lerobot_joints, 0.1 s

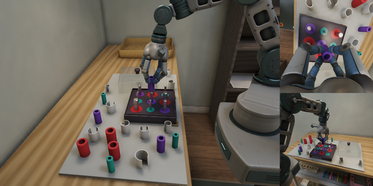R joints 120 -105 24 90 -19 57 34, 424 -193 175, 17 14 -98, 84 -54 7, 24, tips 0 -22 157, 22 0 157, 0 22 157, -22 0 157. Torso joints 578. Base. Camera 370 536 552, 12 -84 -52, -99 -12 -4
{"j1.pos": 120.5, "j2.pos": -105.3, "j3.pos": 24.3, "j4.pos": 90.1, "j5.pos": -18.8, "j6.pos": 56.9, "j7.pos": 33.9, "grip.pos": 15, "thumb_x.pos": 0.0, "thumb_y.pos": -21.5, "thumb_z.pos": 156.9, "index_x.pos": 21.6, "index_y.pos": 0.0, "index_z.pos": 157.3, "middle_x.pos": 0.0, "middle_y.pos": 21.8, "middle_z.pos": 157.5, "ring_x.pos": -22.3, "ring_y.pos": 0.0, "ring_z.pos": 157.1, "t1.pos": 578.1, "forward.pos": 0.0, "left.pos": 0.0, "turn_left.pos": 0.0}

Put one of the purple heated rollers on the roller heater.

{"j1.pos": 120.5, "j2.pos": -105.8, "j3.pos": 24.5, "j4.pos": 90.5, "j5.pos": -17.2, "j6.pos": 56.4, "j7.pos": 33.3, "grip.pos": 6, "thumb_x.pos": 0.0, "thumb_y.pos": -14.5, "thumb_z.pos": 153.8, "index_x.pos": 9.9, "index_y.pos": 0.0, "index_z.pos": 152.1, "middle_x.pos": 0.0, "middle_y.pos": 9.8, "middle_z.pos": 152.1, "ring_x.pos": -10.4, "ring_y.pos": 0.0, "ring_z.pos": 151.9, "t1.pos": 578.1, "forward.pos": 0.0, "left.pos": 0.0, "turn_left.pos": 0.0}
